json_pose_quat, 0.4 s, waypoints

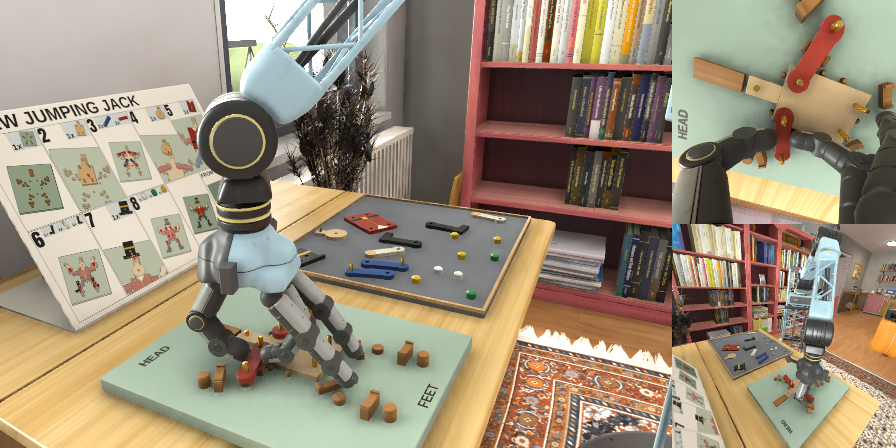R 877 11 36, 0 0 -100, -89 46 0, 14, tips 0 -20 158, 30 117 163, 0 17 160, -30 121 161. Base. Camera 931 579 421, -25 -90 -35, -96 28 -1
{"arm": {"position": [0.877, 0.011, 0.036], "rotation": [0.000, 0.517, -0.856, 0.000], "gripper": 0.014, "thumb": [0.000, -0.020, 0.158], "index": [0.030, 0.117, 0.163], "middle": [0.000, 0.017, 0.160], "ring": [-0.030, 0.121, 0.161]}, "base": [0.000, 0.000, 0.000]}

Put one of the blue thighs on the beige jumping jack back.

{"arm": {"position": [0.871, 0.005, 0.060], "rotation": [0.000, 0.506, -0.862, 0.000], "gripper": 0.019, "thumb": [0.000, -0.022, 0.158], "index": [0.030, 0.124, 0.157], "middle": [0.000, 0.020, 0.160], "ring": [-0.030, 0.125, 0.157]}}
